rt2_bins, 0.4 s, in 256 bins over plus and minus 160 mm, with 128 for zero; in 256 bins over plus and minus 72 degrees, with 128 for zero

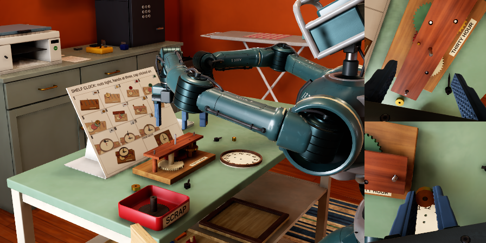R 505 -148 115, -1 0 -100, 24 -97 0, 23. L 539 18 152, 0 0 -100, -99 -10 0, 76. Base. Camera -140 1253 604, 44 -85 -30, -89 -46 0

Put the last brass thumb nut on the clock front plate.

0 139 160 127 128 128 149 255 132 168 127 128 128 156 164 128 128 128
